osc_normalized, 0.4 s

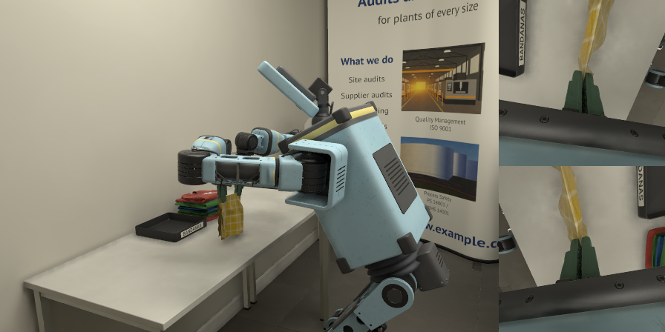R 501 -57 175, 14 18 -97, 99 1 14, 3. L 501 58 178, 13 -18 -98, -99 1 -13, 3. Base. Camera -406 1386 616, 50 -85 -19, -87 -50 -4

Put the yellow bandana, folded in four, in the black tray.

[0.000, 0.000, 0.000, 0.000, 0.000, 0.000, 0.94, 0.000, 0.000, 0.000, 0.000, 0.000, 0.000, 0.94, 0.074, 0.020, 0.000]
